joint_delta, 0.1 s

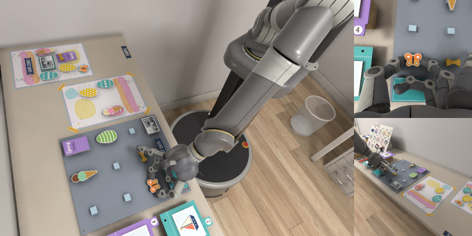R joints -31 44 -16 116 72 -15 65, 651 84 851, 52 -21 -83, -34 -94 2, 40, tips 0 -34 176, 30 126 155, 0 29 179, -30 -25 119. Torso joints 789. Camera 916 242 1631, -52 -31 -80, -69 70 18

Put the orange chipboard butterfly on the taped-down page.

R498502498499503501497492t500506500i500500500m500496500r500500500
